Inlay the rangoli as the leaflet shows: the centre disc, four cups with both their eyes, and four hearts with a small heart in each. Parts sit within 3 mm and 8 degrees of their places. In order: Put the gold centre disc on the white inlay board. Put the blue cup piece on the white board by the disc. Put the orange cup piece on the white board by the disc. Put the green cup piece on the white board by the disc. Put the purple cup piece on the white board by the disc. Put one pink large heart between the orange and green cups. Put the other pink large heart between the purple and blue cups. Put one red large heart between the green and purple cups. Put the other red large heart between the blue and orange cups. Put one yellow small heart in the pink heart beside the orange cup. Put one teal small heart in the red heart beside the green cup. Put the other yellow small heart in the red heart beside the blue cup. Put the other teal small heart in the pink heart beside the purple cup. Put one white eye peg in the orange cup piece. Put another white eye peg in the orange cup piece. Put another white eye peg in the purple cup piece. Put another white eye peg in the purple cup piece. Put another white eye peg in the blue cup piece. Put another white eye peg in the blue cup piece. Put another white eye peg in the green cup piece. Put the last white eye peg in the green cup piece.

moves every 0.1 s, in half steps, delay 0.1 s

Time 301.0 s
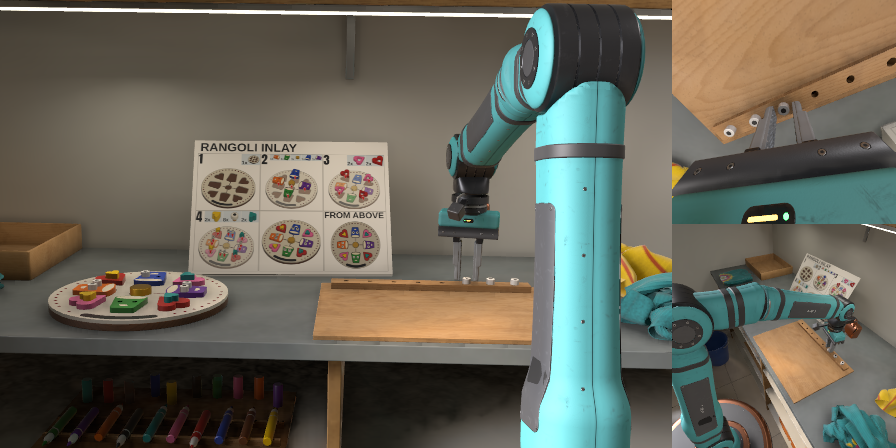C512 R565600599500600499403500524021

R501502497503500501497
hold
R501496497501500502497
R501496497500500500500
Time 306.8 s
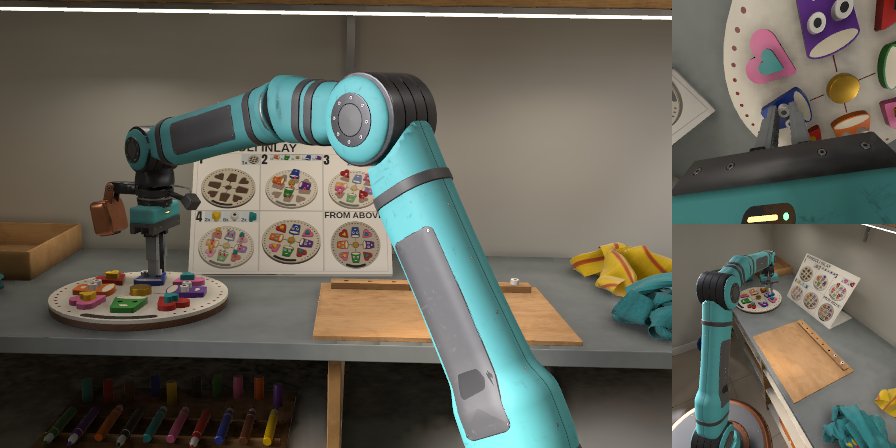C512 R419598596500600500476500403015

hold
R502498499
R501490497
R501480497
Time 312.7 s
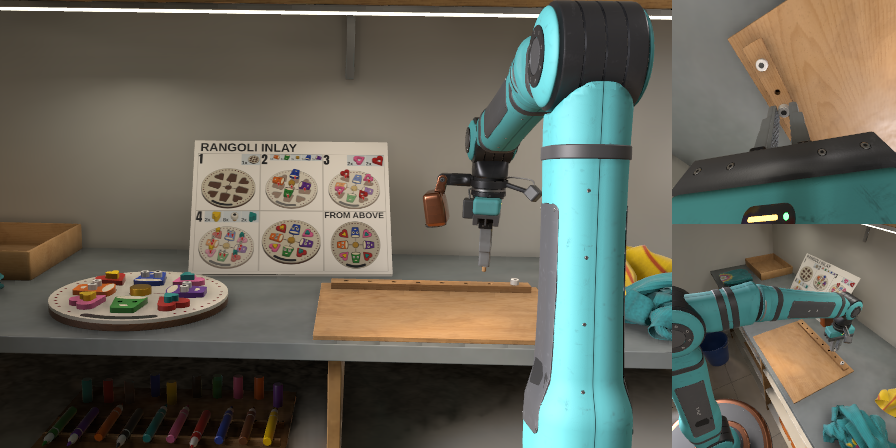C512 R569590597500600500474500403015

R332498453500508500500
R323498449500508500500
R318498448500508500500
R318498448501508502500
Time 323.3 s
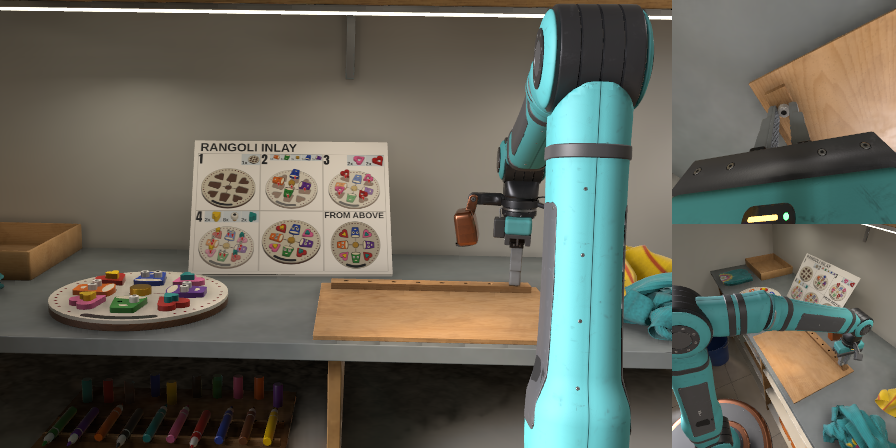C512 R588600598500600500476500403015

R499458498
R496448498
R480448493
R455458487500502500500
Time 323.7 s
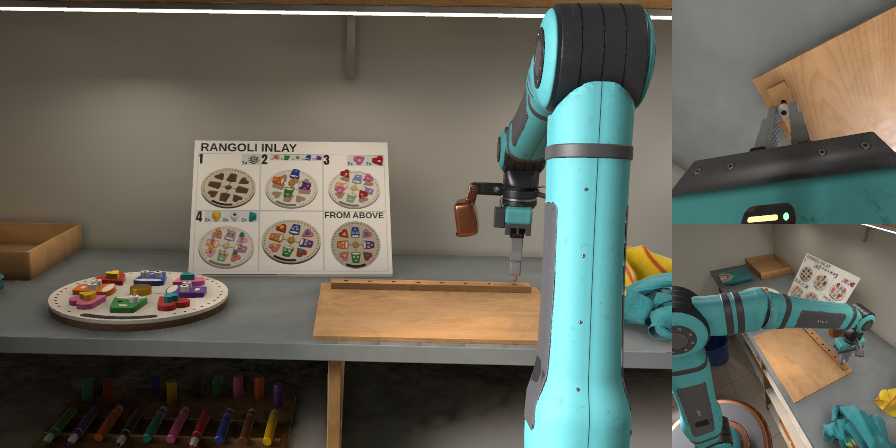C512 R588593598500600500476500403015

R415472478500504500500
R379484469500506500500
R348492463500506500500
R330496457500508500500
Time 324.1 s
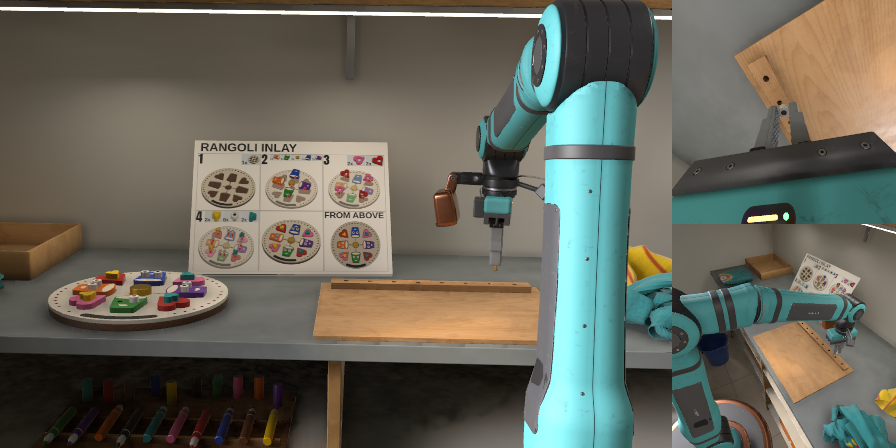C512 R575590595500600500474500403015

R319498454500508500500
R315496452501508502500
R313498451499508503500
R313498451499508503500
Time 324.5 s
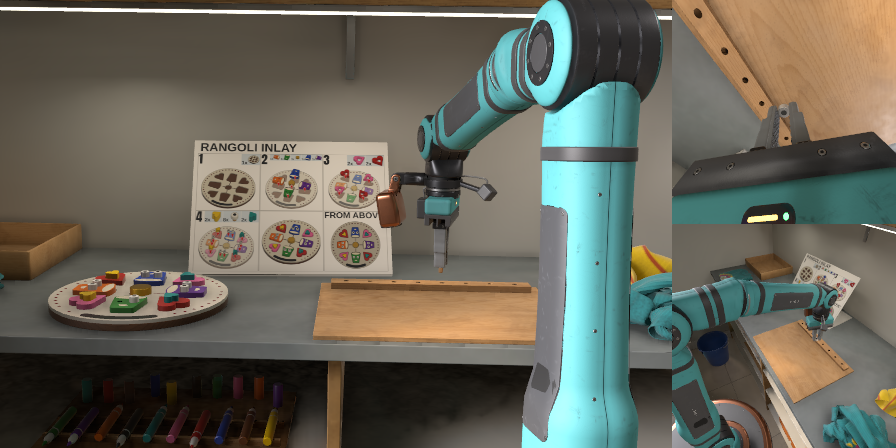C512 R548590589501600500470501405015

R313498451499508503500
R314498453499508503500
R314498453499508503500
R314500453499508503500
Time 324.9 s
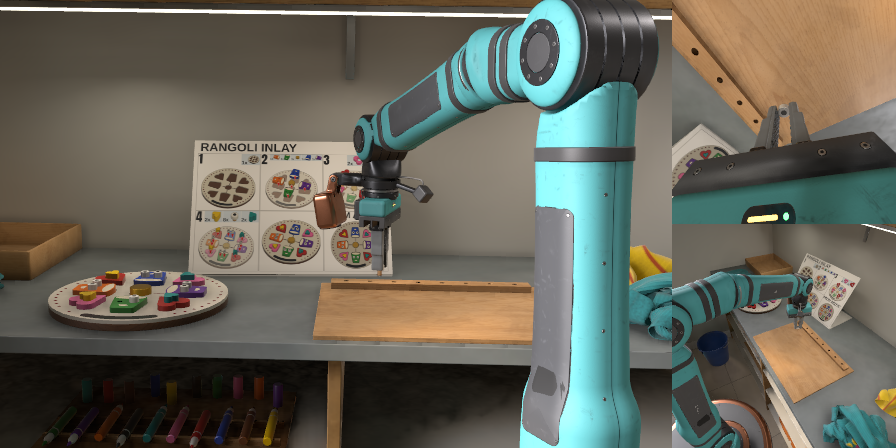C512 R515590581501600500465500406015

R312498454501508502500
R313498451501508502500
R313498451499508503500
R313498451499508503500
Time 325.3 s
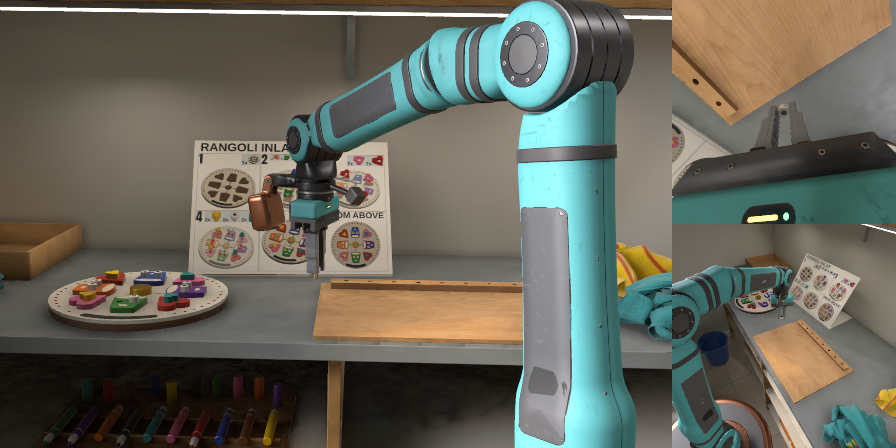C512 R490590575501600501462501408015

R314498453499508503500
R312498454499508503500
R312498454499510503500
R311500452499510503500
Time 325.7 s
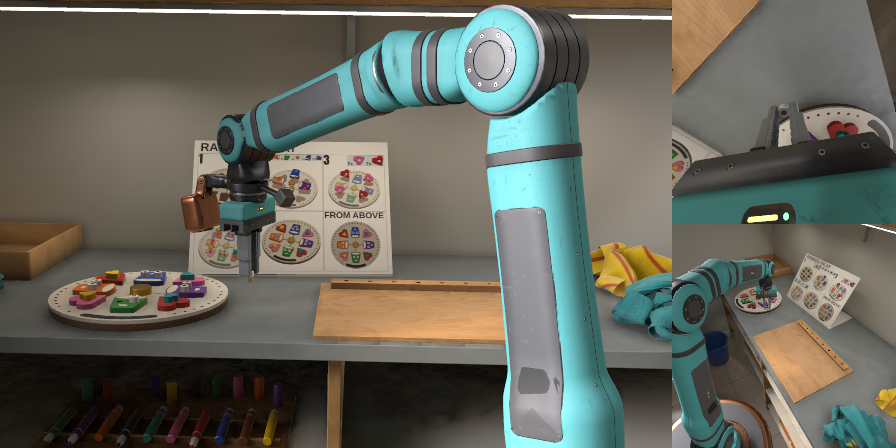C512 R461590568501600500458501409015

R313502451
R315506452500508500500
R327510456500508500500
R344512460
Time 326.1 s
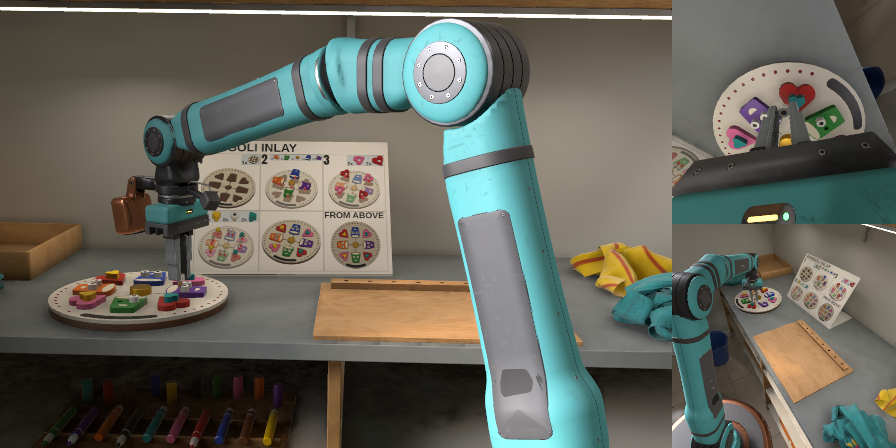C512 R433590561501600500454501411015

R379510469499506503500
R415506478
R452504486
hold
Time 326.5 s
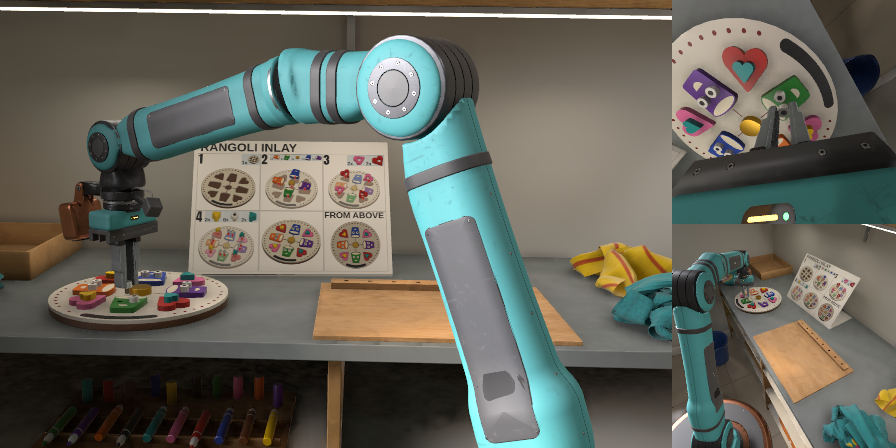C512 R414592556500600500451500413015

hold
hold
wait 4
R500502500
R500508500500498500500
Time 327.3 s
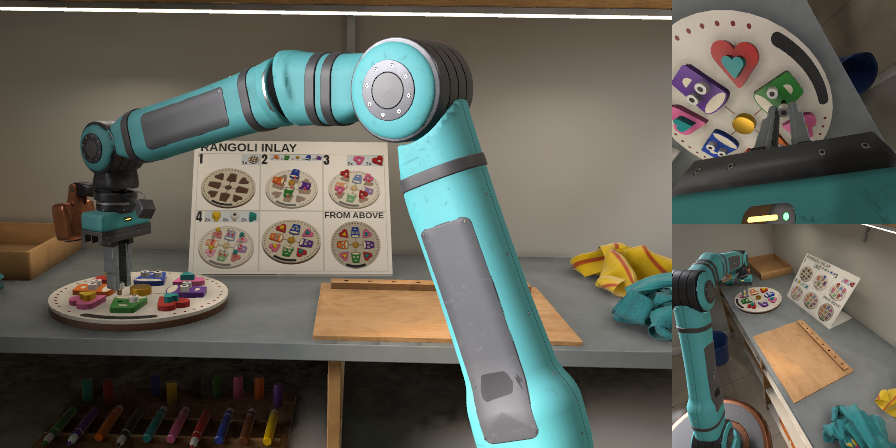C512 R412593556500600500451500413015

R499514498500486500500
R499516498500470500500
R501514497500458500500
R501514497500454500500
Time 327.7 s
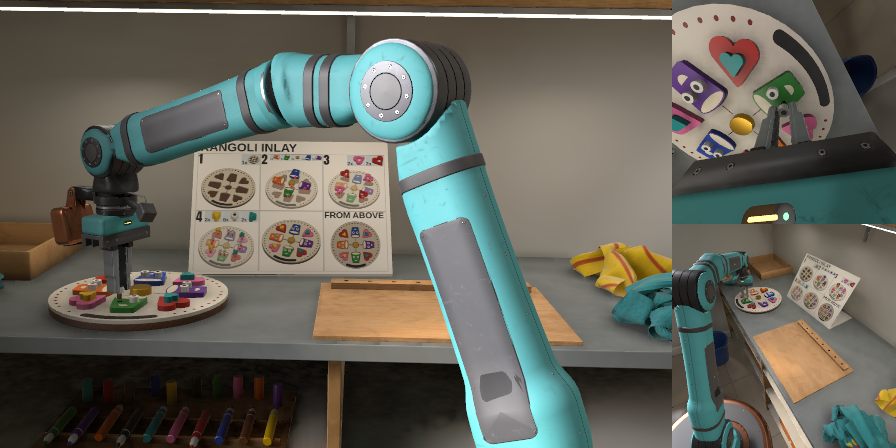C512 R412595556500600500456500410015

R501508497500466500500
R501504497
hold
hold
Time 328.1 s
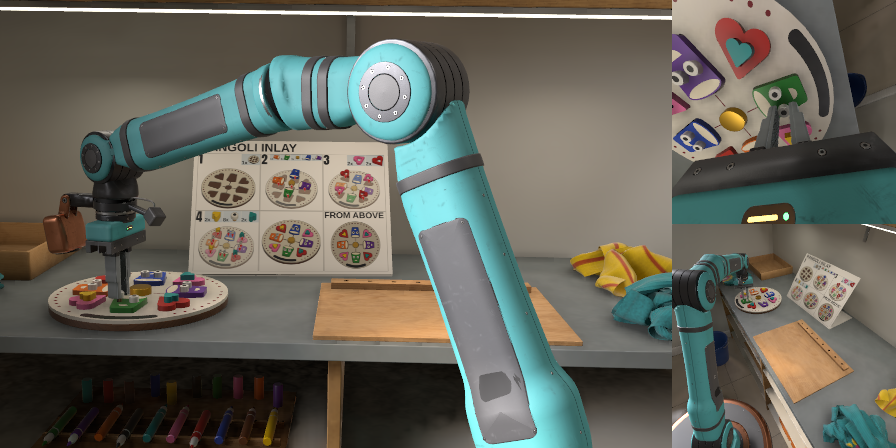C512 R412597556500600500475500403015

hold
R501504497
R501508497
R501510497
R502506499502500499508
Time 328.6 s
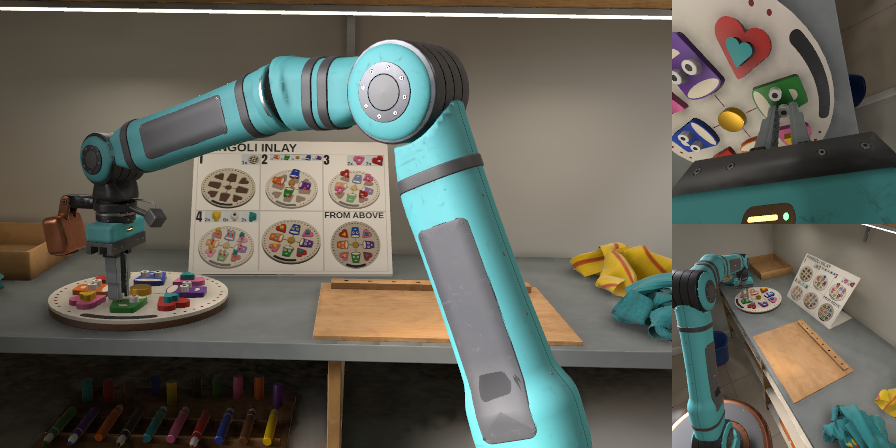C512 R412598556500600500475500403015

hold
hold
hold
R501494497
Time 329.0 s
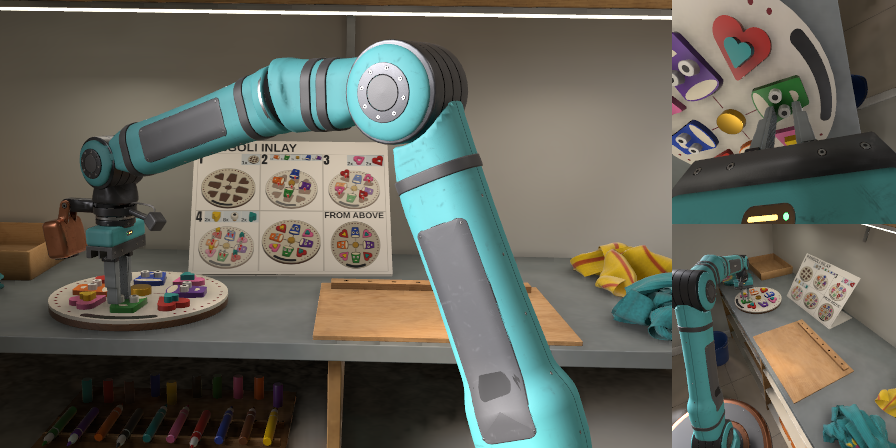C512 R412599556500600500475500403023

R501480497
R501462497500500500540
R502434499501500502540
R507412503500500500540
R516396511500500500540
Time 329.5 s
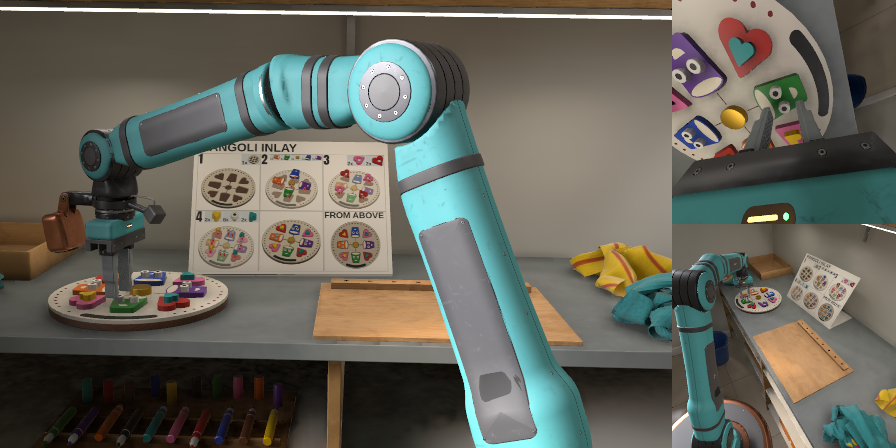C512 R412594556500600500475500403044

R527390521500500500540
R541388534500500500526
R552388544
R560390550
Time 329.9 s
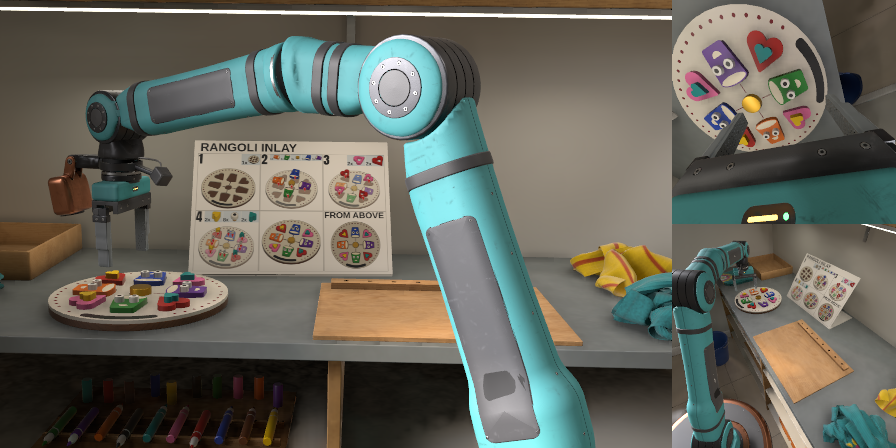C512 R416576560500600500475500403110

R564394553
R562410549
R554426544
R541450534
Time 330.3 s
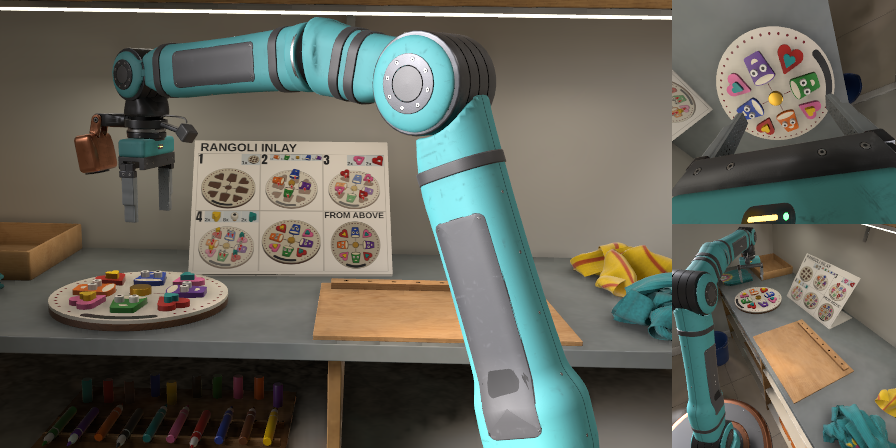C512 R425561568500600500475500403110

R530470524
hold
hold
R504496500
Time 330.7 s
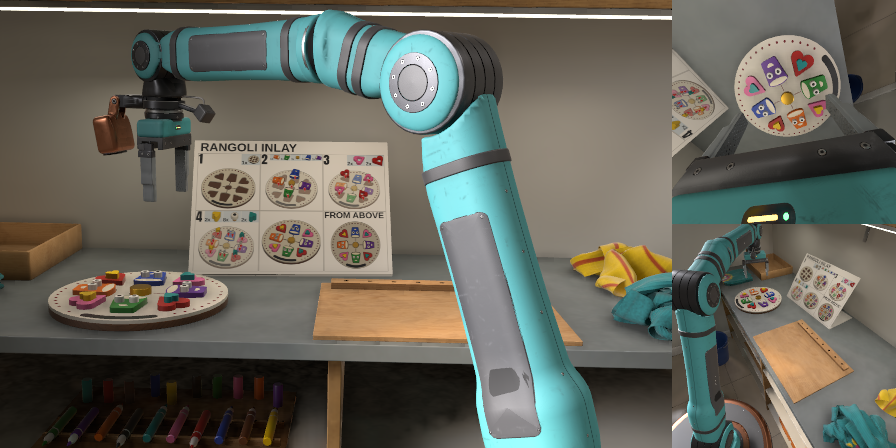C512 R430556572500600500476500403110

hold
hold
hold
hold
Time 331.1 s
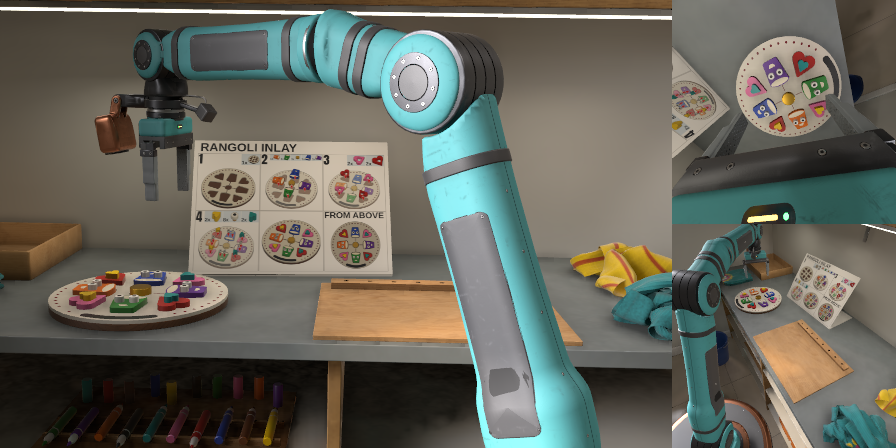C512 R430556572500600500476500403110

hold
hold
hold
hold
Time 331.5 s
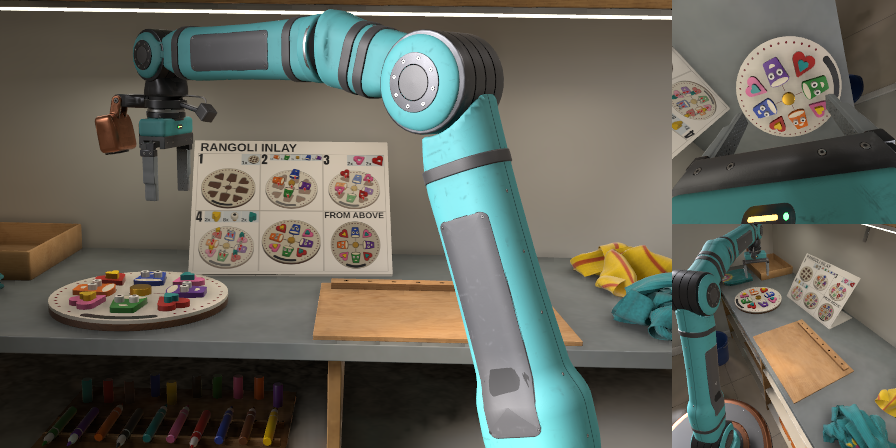C512 R430556572500600500475500403110

done
